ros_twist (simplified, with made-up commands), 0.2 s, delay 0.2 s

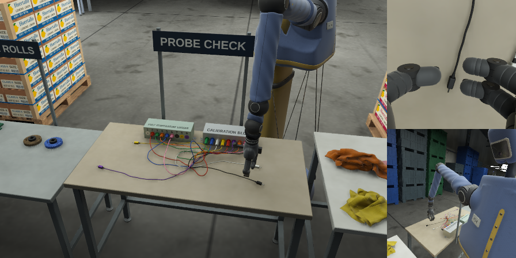R 162 -935 78, -3 6 -100, -30 95 6, 24, tips 0 -24 158, 15 23 160, -15 22 160. Base. Camera 726 -2102 1123, -52 67 -54, 79 61 0

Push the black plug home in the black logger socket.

twist: {linear: {x: 0.097, y: 0.038, z: -0.021}, angular: {x: -0.11, y: -0.05, z: -0.30}}
gripper: {position: 0.024}
thumb: {thumb_x: 0.000, thumb_y: 0.000, thumb_z: 0.000}
index: {index_x: 0.000, index_y: 0.000, index_z: 0.000}
middle: {middle_x: 0.000, middle_y: 0.000, middle_z: 0.000}
cmd_vel: {linear: {x: 0.000, y: 0.000}, angular: {z: 0.00}}
